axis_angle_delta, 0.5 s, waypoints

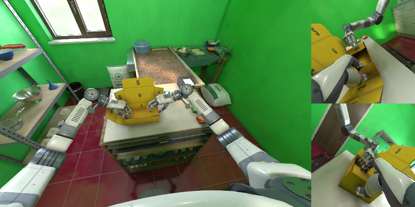R 549 -74 72, 1 50 -87, -2 87 50, 50, tips 15 15 124, 24 79 126, 6 81 125, -10 40 66, -22 39 60. L 547 112 46, -16 -28 -95, -5 96 -27, 0, tips 16 -42 124, 25 -54 126, 7 -56 126, -10 -43 56, -22 -42 50. Base. Head -9 46. Camera 127 -13 572, 69 -10 -72, -15 -99 0

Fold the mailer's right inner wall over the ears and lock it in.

right position: 0.1 -0.1 -2.0; rotation: -1.00 0.02 0.00 17.8; gripper: 4.9; thumb: 0.0 0.0 0.0; index: -0.1 0.0 0.0; middle: 0.0 -0.2 0.0; little: 0.0 0.0 0.0
left position: -0.2 0.2 -1.1; rotation: 0.13 0.98 -0.14 1.4; thumb: 0.0 -1.4 -0.5; index: -0.3 1.1 -0.4; middle: -0.1 0.8 -0.4; ring: 0.0 0.0 0.0; little: 0.1 0.0 0.1
base: 0.0 0.0 0.0
head: 0.1 0.0
